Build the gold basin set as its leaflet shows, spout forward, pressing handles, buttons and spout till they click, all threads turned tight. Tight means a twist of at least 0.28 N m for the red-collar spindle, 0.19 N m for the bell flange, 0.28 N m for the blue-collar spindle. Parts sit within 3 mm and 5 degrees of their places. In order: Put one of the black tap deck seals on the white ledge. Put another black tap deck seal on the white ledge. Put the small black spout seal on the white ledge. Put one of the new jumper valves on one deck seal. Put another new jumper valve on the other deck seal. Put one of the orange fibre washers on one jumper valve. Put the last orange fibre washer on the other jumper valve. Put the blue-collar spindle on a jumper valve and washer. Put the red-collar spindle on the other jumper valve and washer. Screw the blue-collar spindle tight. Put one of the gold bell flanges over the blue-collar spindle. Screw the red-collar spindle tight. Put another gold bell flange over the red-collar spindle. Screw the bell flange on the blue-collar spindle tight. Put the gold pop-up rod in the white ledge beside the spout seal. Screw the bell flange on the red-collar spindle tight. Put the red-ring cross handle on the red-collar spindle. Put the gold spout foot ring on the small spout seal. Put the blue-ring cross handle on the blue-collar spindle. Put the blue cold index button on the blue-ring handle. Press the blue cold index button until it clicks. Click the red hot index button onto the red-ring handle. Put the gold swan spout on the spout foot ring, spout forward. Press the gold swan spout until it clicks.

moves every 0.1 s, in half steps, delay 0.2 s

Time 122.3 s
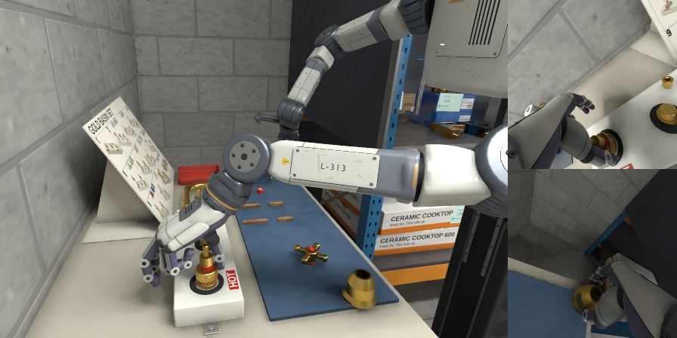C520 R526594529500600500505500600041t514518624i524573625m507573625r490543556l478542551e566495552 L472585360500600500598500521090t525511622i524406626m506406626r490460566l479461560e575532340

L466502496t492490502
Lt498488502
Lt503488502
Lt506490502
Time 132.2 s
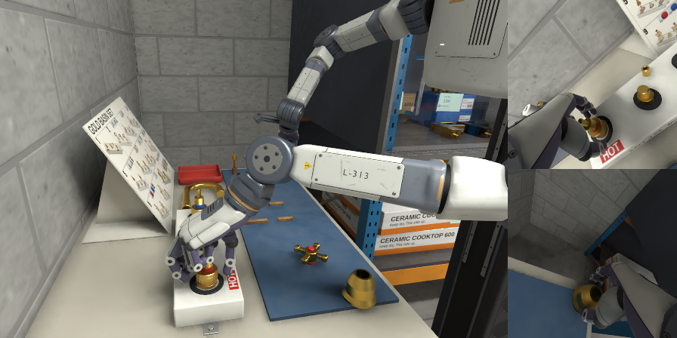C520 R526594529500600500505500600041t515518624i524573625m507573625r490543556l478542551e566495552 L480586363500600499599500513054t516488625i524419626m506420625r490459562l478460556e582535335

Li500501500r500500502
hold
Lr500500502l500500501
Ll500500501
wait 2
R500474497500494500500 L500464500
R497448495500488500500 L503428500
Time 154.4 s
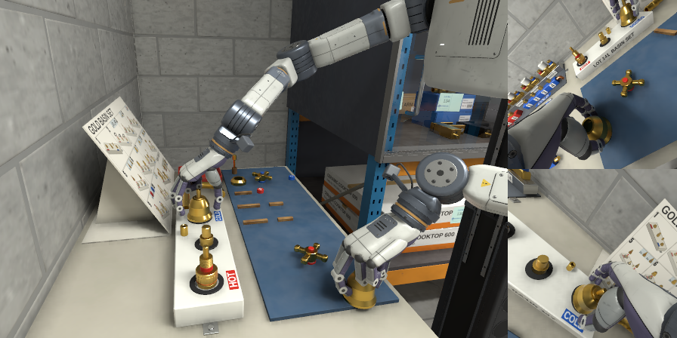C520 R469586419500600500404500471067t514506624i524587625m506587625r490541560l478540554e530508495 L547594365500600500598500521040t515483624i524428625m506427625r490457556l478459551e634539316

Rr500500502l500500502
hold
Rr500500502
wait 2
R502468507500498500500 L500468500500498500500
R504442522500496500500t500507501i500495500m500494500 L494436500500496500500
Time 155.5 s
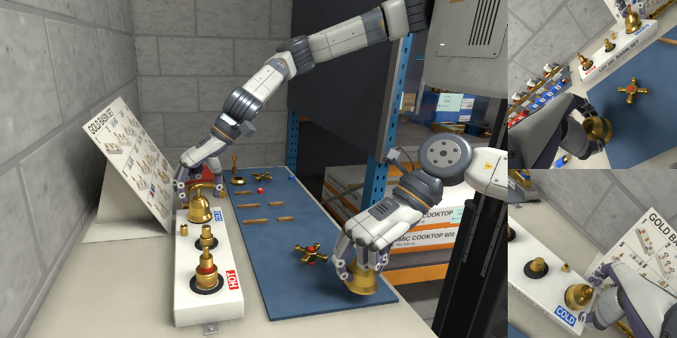C520 R469578424500600500405500468054t515512625i524582626m506581626r490541566l478540559e530504503 L545585365500600500597500525040t515483624i524428625m506427625r490457556l478459551e632539316

R519496622499464499500t500503500i500495500m500496500 L411458498499462499500
R521498621501462499500t500500499i500499500 L409466497500460500500e401518562
R522498614501462499500t501509498i499495499m500495498r500500499 L413472498500460500500
R522498608500462500500t500503500i500499500m500499500 L416476498499462501500
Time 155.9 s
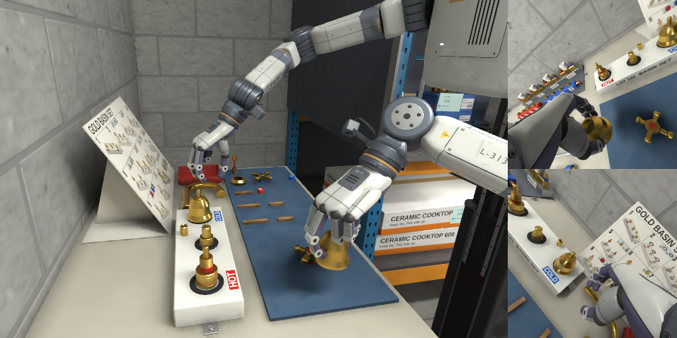C520 R473576447500600500414500449035t515521625i524571626m506570626r490541566l478540559e537496524 L530573365500600501589499546040t515483624i524428625m506427625r490457556l478459551e616545326

R517500604500462500500t501510499i499495499m500495499 L421480499497464500500
R517502601500464500500t500498501i500502500m500502501 L422482497499464501500
R517502601501464499500r500500501 L421484499500464500500
R520502607501462499500 L415486496500464500500
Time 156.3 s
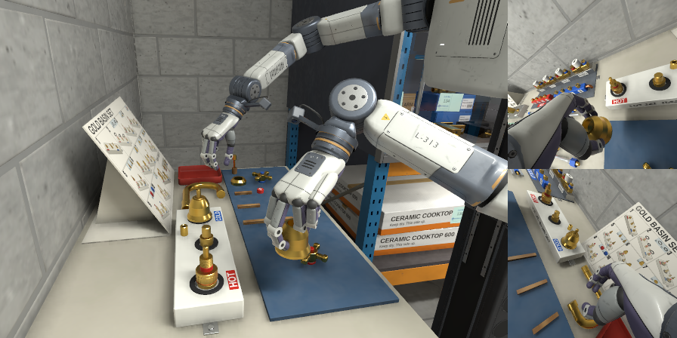C520 R477575472500600500432500427023t516528624i523567625m506566625r490541566l478540559e547488540 L512568364500600500571500570040t515483624i524428625m506427625r490457556l478459551e595545340

R522502614500460500500 L408486498500462500500e412462556
R522506619497462500500 L406490497499462501500e412454556
R521508615497466500500 L411494498499464501500e418448556
R518510600500472500500 L426502498499466501500
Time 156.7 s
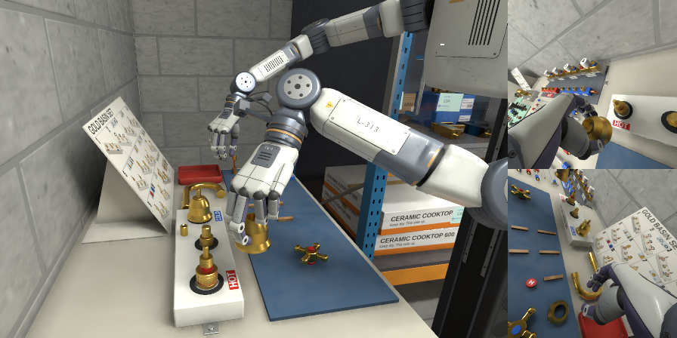C520 R481576493500600501452500412030t515525625i523570625m506569626r490541566l478540559e556491547 L494566363500600501551499586040t515483624i524428625m506427625r490457556l478459551e578539351

R514508574501478501500 L445504499500472500500t501475495m501511497
R508506542501486501500 L470504497500484500500
hold
hold
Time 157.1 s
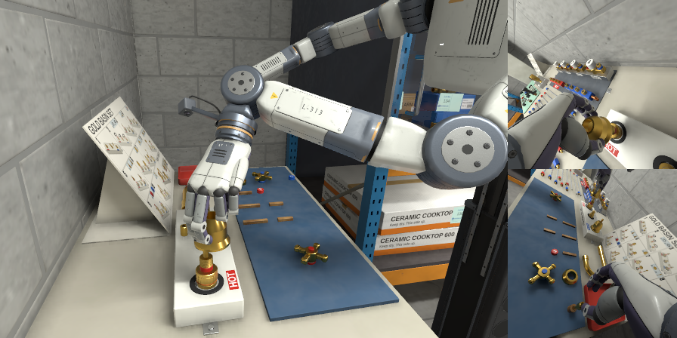C520 R483578510500600500467500406030t515524625i523570625m506569626r490541566l478540559e559492549 L482566363500600500533500594040t515483624i524428625m506427625r490457556l478459551e568531359

R500498497501500499500
hold
hold
hold
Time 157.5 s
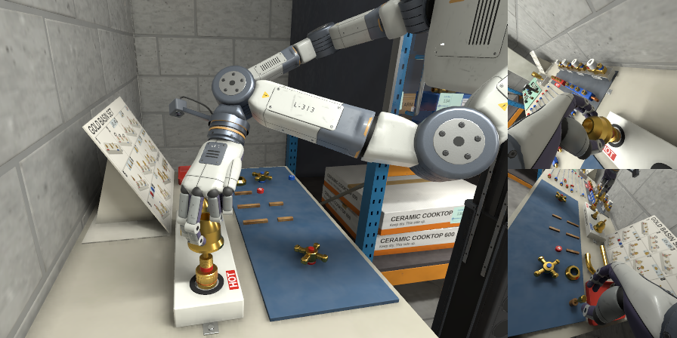C520 R484578512500600500470500405030t515524625i523570625m506569626r490541566l478540559e559492548 L481566362500600500531500595040t514483625i524428625m507427625r490457556l478459551e567530360

hold
R500514500 L500502500497500497500
R501528501 L499506501497500495500
R501534501 L497518503t502476495
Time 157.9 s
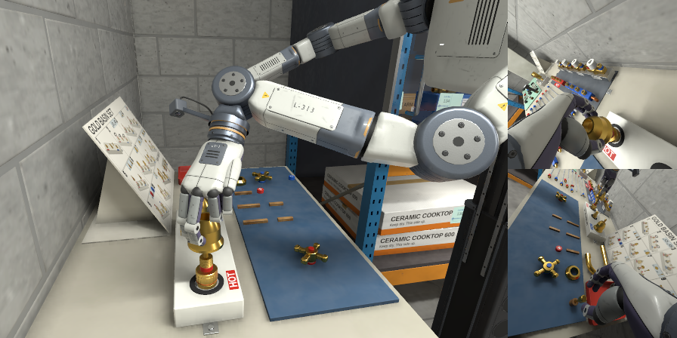C520 R484578512500600500470500405030t515524625i523570625m506569626r490541566l478540559e559492548 L480566363500600500531500595040t514483625i524428625m507427625r490457556l478459551e567530360

R500528500t500506500i500496500m500494500 L497530503500500497500
R500518500 L500546500
R501512499t500506500i500496500m500494500 L501552499
Rt500505500i500496500m500494500 L503554500
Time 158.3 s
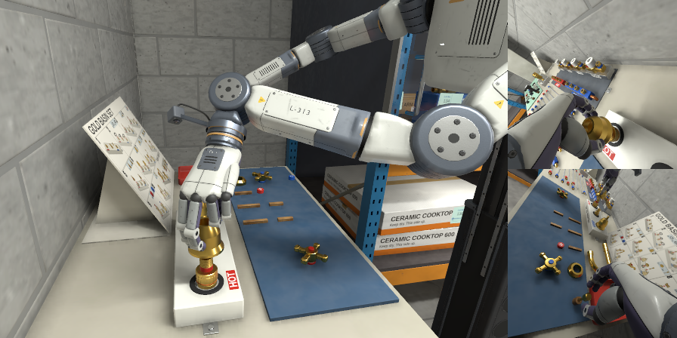C520 R484583512500600500470500405029t515525625i523569625m506568626r490541566l478540559e558495547 L480570363503600499531500595040t514483625i524428625m507427625r490457556l478459551e566530361

Rt500505500i500496500m500494500 L501548501e501502499
Rt500505500i500496500m500494500 L499536501t503476495i498511498m499511497e498498493
Rt500505500i500496500m500494500 L499524499e497496492
Rt499500499i500496500m500499499 L500516500e498498496
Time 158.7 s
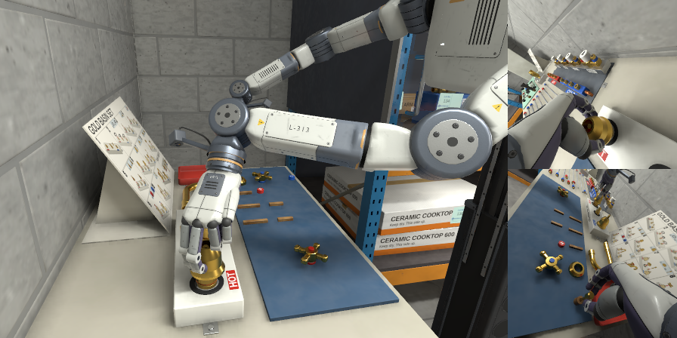C520 R484585512500600500470500405013t515533625i523563625m506559626r490541566l478540559e557496546 L480581363503600499531500595040t515483625i524428625m507427625r490457556l478459551e567531362

R500500500t499500499i500496500 L500510500500502500500
L501504499500514500500
Rt501511497i500498499m500494498r500500499 L501502499500528500500
Rt502518495i499496498m499491497r500500497l500500498 L501502499500538500500
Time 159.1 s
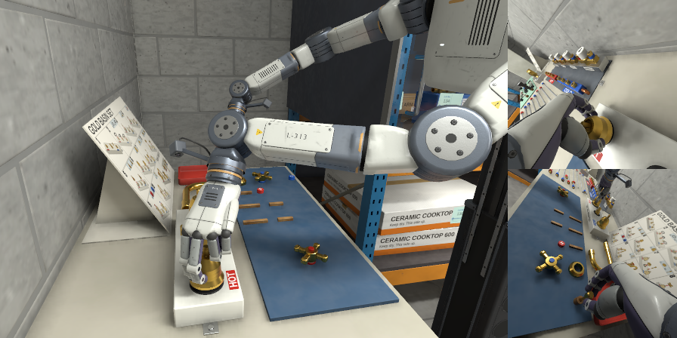C520 R484585512500600500470500405010t515533625i523559626m506557625r490541566l478540559e557496546 L480584363503600499531500595040t516483625i523428626m506427625r490457556l478459551e566530362

Rt502516496l501500497 L500502500500538500500
Rt502515495i498492497r500500497 L500502500500538500500
Ri498490496r500500497l501501498 L500502500500538500500t499477494
Rr500500497l500500498 L500502500500540500500
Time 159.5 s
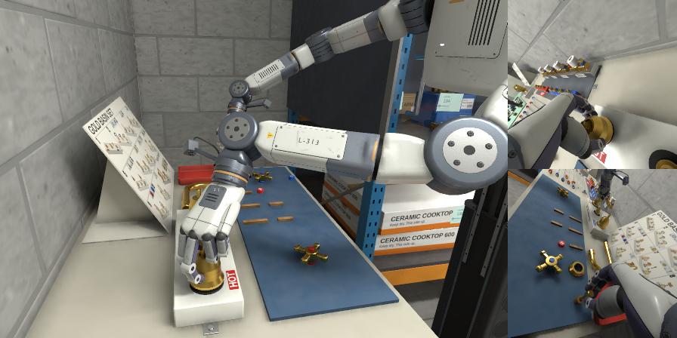C520 R484585512500600500470500405005t515537624i524560626m506554625r490541564l478540557e557496546 L480584363503600498551500586040t517483625i523428626m506427625r490457556l478459551e571534356

Rt501514495r500500497l500500498 L501502499500538500500
Ri498489496r500500497l500500498 L501502499500538500500
Rt501514495l500501498 L501502499500538500500
Rr500501497l500501498 L501502499500538500500
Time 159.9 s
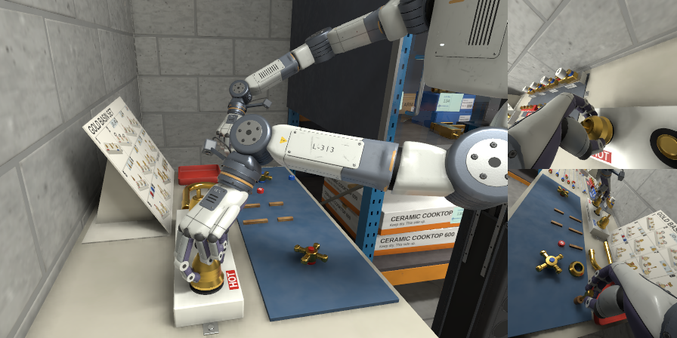C520 R484585512500600500470500405004t516538624i524561625m505552624r490540560l479540554e557496546 L480584363502600497574500567040t516483624i523428626m506427625r490457556l478459551e576536348

Rl500501498 L501502499500538500500
L500500497500538500500
Rt501515494i498488496r499501499l500501499 L500500497500538500500
Rt501516494r499501499 L500502497500538500500
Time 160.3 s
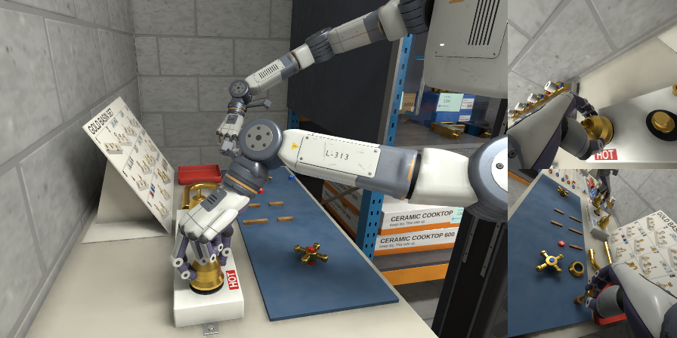C520 R484585512500600500470500405004t515538624i524561625m505552624r490541557l478541552e557496546 L480584363501600496589501546040t516483624i523428626m506427625r490457556l478459551e579536342

L500502497500538500500t498477495
Ri497487495r500501499 L501500496501538499500
L501500496501538499500
L501500496500538500500
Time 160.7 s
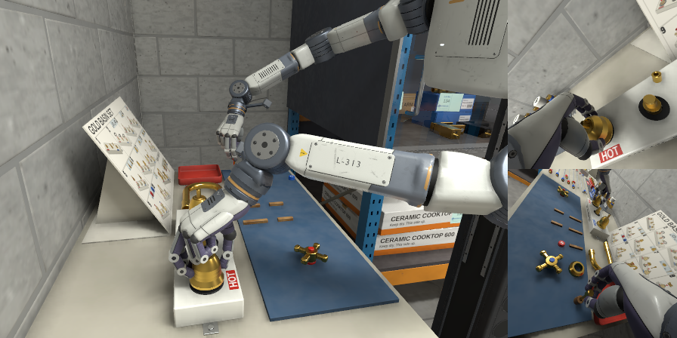C520 R484585512500600500470500405003t515538624i524561625m505552624r490542556l478542551e557496546 L480584363500600496597501524040t516483624i523428626m506427625r490457556l478459551e581535338

L501500496500538500500
L500500494500538500500
L500500494500538500500
L500500494500538500500
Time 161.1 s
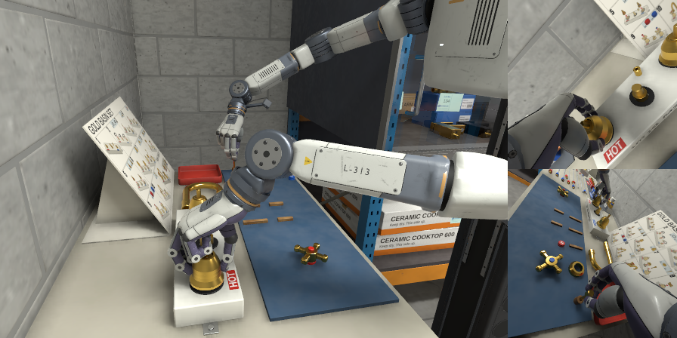C520 R484585512500600500470500405003t515538624i523561625m505552624r490543556l478542551e557496546 L480584363499600496600500498040t516482624i523427626m506427626r490457556l478459551e582533332

L500502494500536500500t498483497i499509498m500508497
L500502494501524499500t499494499i500503499m500503499
Lt500501500i500499500m500499500
Rt502517494i498486495 Lt500503500i500497500m500497500
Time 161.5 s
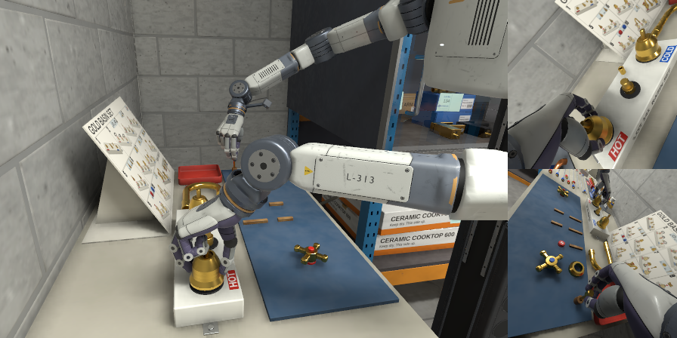C520 R484585512500600500470500405003t515538624i523561625m505552624r490543556l478542551e557496546 L480584363498600497596501473040t516483624i523427626m506427626r490457556l478459551e581530329

Rt502517493m500496498 Lt500505500i499495500m500495500
Rt502518493 Lt499516500i499482500m500483500r500501502l500501502
Ri497485494 Lt499516500i499477499m500481500r500502506l500502505
Li500485499m500486500r500501504l500501504
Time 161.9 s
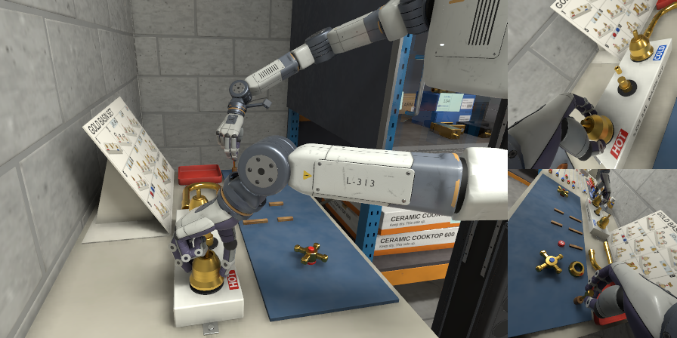C520 R484585512500600500470500405003t515538624i524560625m505552624r490543556l478542551e557496546 L480584363499600497595500469047t516486624i524423626m506423626r490457556l478459551e581530328

Lt500504500i501496500
Li501502500r500500502l500500502
hold
hold
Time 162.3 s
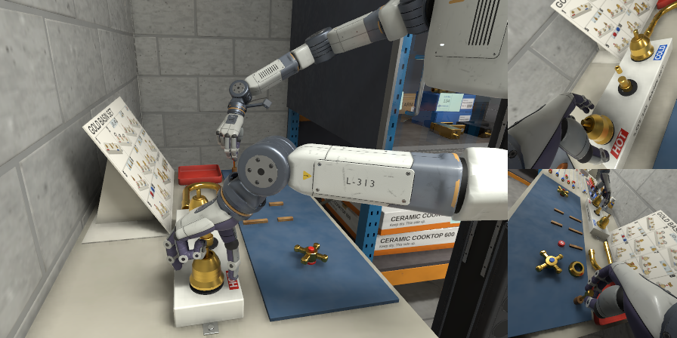C520 R484585512500600500470500405003t515538624i524560625m505551624r490543556l478542551e557496546 L480584363499600497595500469080t515501624i524405625m506405626r490459562l478460556e581530328

R501466499 L493502502501490499500r500500502l501500502
R500430494 L486506504503480500500r500500502
R495398482 L482508505504474498500r500500502
R492394461 L482508500504476498500r500500502l500500501
R486402434 L469504486503484500500r500501501
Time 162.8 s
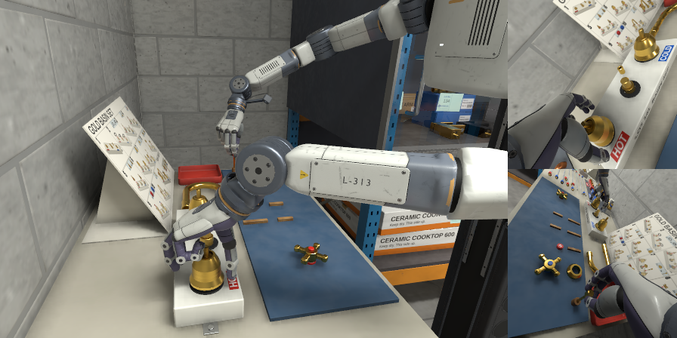C520 R484576511500600500470500405003t515538624i524560625m505551624r490543556l478542551e559491549 L479585363499600498597500477080t515501625i524406625m506405626r490459564l479460558e579530331

R482418412e480472493 L456502471r500501501l500501501
R479436395 L446500476
R475450389 L446500494t499494501
R474464385 L452498521t501491501
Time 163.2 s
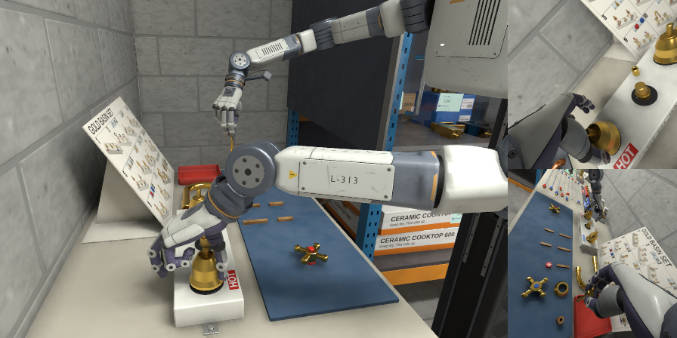C520 R482560500500600500470500405003t515539624i524560625m505551624r490543556l478542551e559487550 L474586361500600500599500486085t516506624i524406625m506405626r490460566l478461559e576529334

R474472382 L461498540t505490501
R475480384e443498449 L480498552t509491502
R477484382e440498441 L503500556t513495502
R479490382e440496435 L528502547t515502501
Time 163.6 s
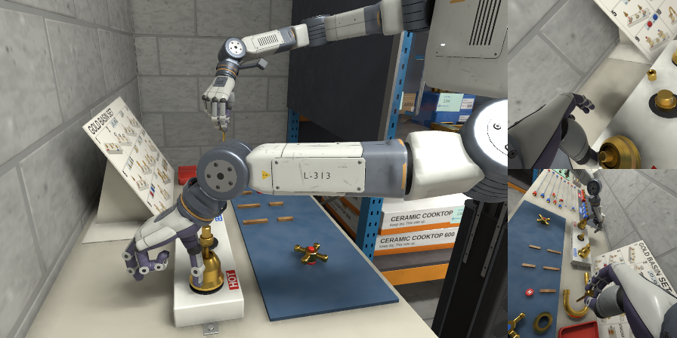C520 R477551477500600501470501405003t515539624i524560625m505551624r490543556l478542551e550486543 L465586361500600500599500486080t505501623i524406625m506405626r490460566l478461560e568525340

R481496381i497484494m501497499 L544504529t513508500
R479500377 L551506503t507511499
R478506375 L547504480t501512499
R478514375 L532504461t497510499
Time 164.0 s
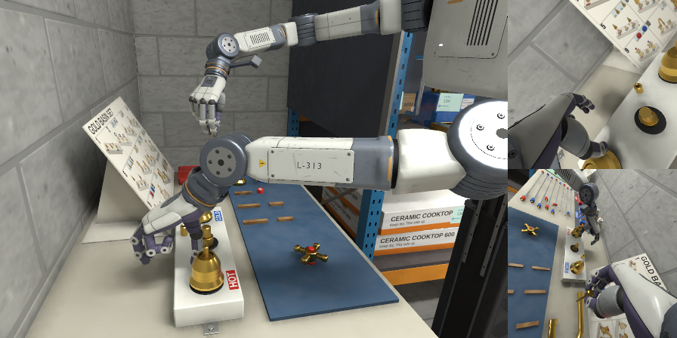C520 R473550454500600500470500405003t515538624i524560625m506552624r490543556l478542551e538485530 L467585370500600500599500486070t521490625i524406625m506405626r490460566l478461560e569527342

R476522379e455510403 L514504454t493508499
R475530381 L493502454t491505500
R475536384 L475500459t490499500
R477552388i496483493 L459500474t488494501
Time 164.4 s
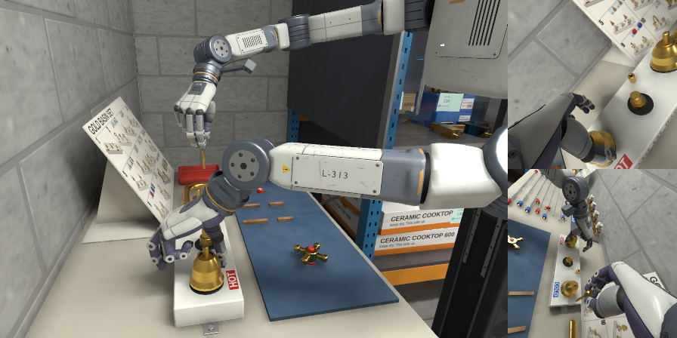C520 R469552430501600500470501405003t516538624i525560625m506552624r490543556l478542551e528488512 L474586365500600500599500486085t527506623i524406625m506405626r490460566l478461560e576530336

R476564395 L447498496t487489502
R479572419 L450500525t493487502
R484566446 L466500544t500488502
R493542478499500501500t502517494 L490498553t506489502
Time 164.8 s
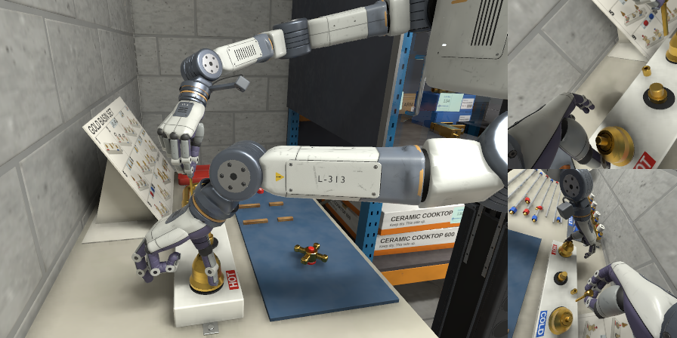C520 R466561407500600501470501405003t516538624i524560625m506552624r490543556l478542551e524494489 L469586359500600500599500486088t510509623i524406625m506405626r490460566l478461560e571527337

R501514493 L516498552t511494502e503506508
L535500539t514500501
L548504521t514508500
L552506496t509513499
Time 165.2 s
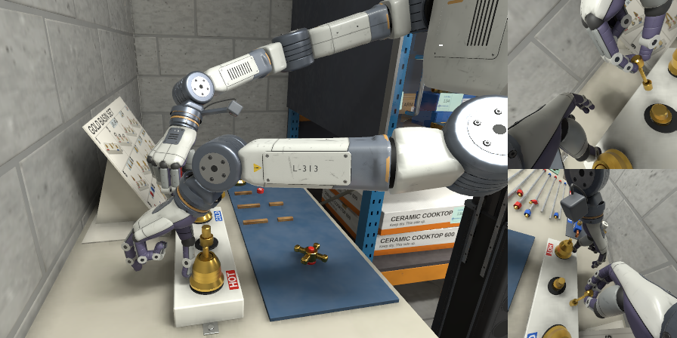C520 R463570400501600500470500405003t516538624i524560625m506551624r490543556l478542551e525500478 L464585367500600500599500485068t505489624i524406625m506405626r490460566l478461560e567525343

L545508473t503517499
L527506455t497516499
L508504449t492512499
L485502451
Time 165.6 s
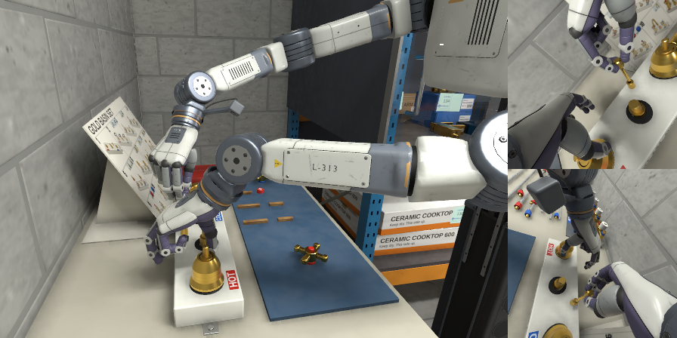C520 R464570400500600500470500405003t516538624i524560625m506551624r490543556l478542551e525500478 L472585369500600500599500486074t525495625i524406625m506405626r490460566l478461560e574529338

L471500463t489499500
L471500479t488494501
Rm500498499 Lt491490501
Lt496490501
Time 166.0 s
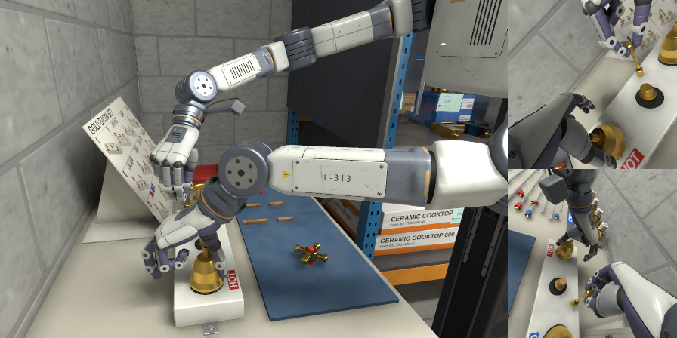C520 R464569400500600500470500405003t516538624i524560625m506551624r490543556l478542551e525500478 L472586360500600500599500487092t519513622i524406625m506405626r490460566l478461560e574528335

Lt500490501
Lt504492501
Lt506493501
L496498504t507494501
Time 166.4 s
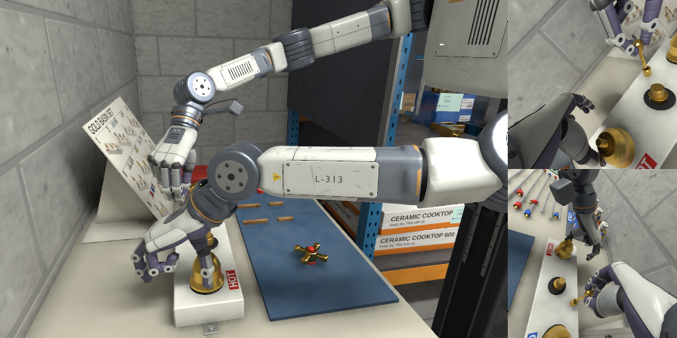C520 R463570400500600500470500405003t516538624i524560625m506551624r490543556l478542551e525500478 L469586359500600500599500486083t508503623i524406625m506405626r490460566l478461560e573527335

L485500508t508495501
L475498513t509496501
L473498521t510496502
L475498528t511497502
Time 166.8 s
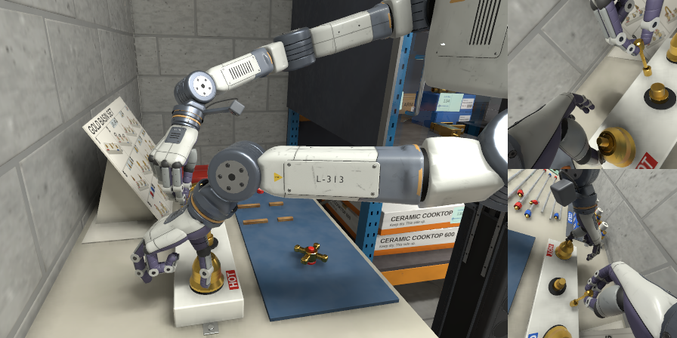C520 R464570400500600500470500405003t516538624i524560625m506551624r490543556l478542551e525500478 L468586359500600500599500486079t509500623i524406625m506405626r490460566l478461560e571526337

Lt512498502
L495500517t513500501
Lt513504500
Lt512507499
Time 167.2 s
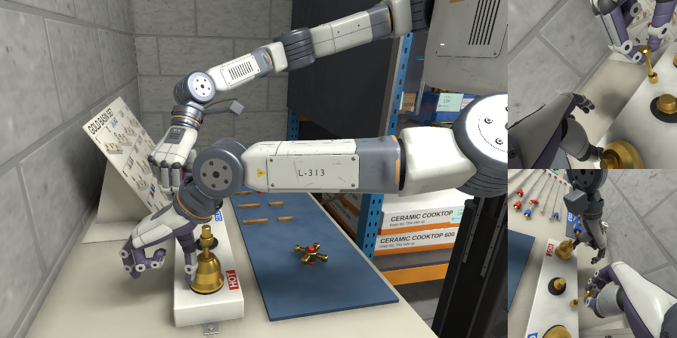C520 R463570400500600500470500405003t516538624i524560625m506551624r490543556l478542551e525500478 L464586361500600500599500485074t510494625i524406625m506405626r490460566l478461560e567524341

Lt511509499
Lt509512499
Lt508514498
Lt507516498
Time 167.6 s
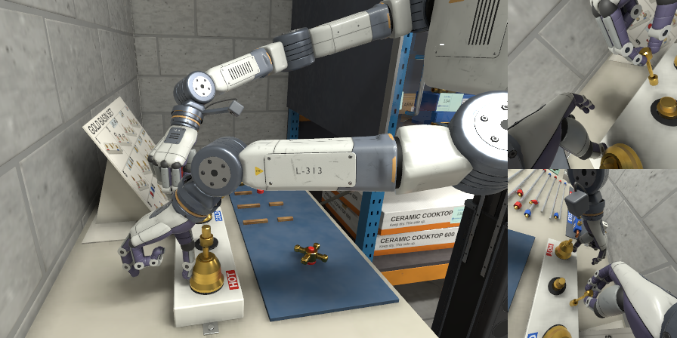C520 R463570400500600500470500405003t516538624i524560625m506551624r490543556l478542551e525500478 L463585362500600500599500486070t517491625i524406625m506405626r490460566l478461560e567524341

Lt503507499i500506500m500504500
L505502494t499504499
L506502481t498503499m500504499
L527502470t498501499m500501499
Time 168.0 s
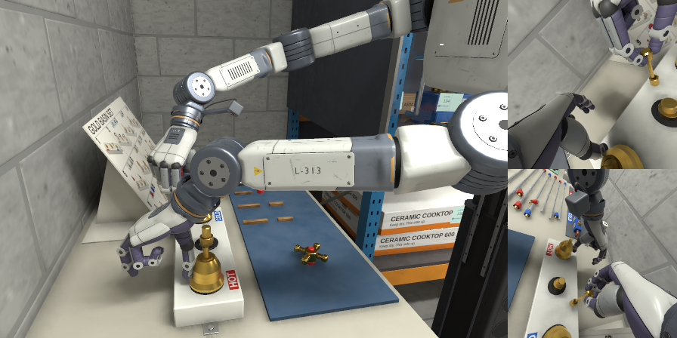C520 R463570400500600500470500405003t516538624i524560625m506551624r490543556l478542551e525500478 L463585362500600500599500486070t517492625i524407625m506406626r490460566l478461560e567524341

L552504472t498503500m500502500
L567504488
Rm500499500 L567500512501498499500t501500500i500503500m500505500
L554498532500484500500t501492500m500502500l501500499
